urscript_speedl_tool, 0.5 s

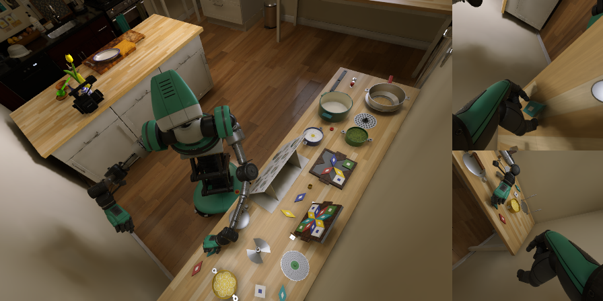R -644 944 257, -22 89 -39, 87 0 -50, 28, tips 15 17 125, 15 77 126, 6 44 74, -10 40 66, -21 39 59. L -309 1241 200, -18 88 -44, 93 0 -37, 26, tips 15 -18 124, 15 -76 125, 6 -43 74, -10 -40 66, -21 -39 60. Base. Camera 1260, -16 82 55, 98 19 0

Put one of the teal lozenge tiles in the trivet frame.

speedl(in_tool([0.000, 0.000, 0.000, 0.00, 0.00, 0.00]), a=5) # right
rq_move(181) # right
set_thumb([0.000, 0.000, 0.000]) # right
set_index([0.000, 0.000, 0.000]) # right
set_middle([0.000, 0.000, 0.000]) # right
set_ring([0.000, 0.000, 0.000]) # right
set_little([0.000, 0.000, 0.000]) # right
speedl(in_tool([0.001, 0.000, 0.002, 0.00, 0.00, 0.00]), a=5) # left
rq_move(218) # left
set_thumb([0.000, -0.006, 0.001]) # left
set_index([0.000, 0.018, 0.002]) # left
set_middle([0.000, 0.000, 0.002]) # left
set_ring([0.000, 0.000, 0.002]) # left
set_little([0.000, 0.000, 0.000]) # left
set_base([0.000, 0.000, 0.000])
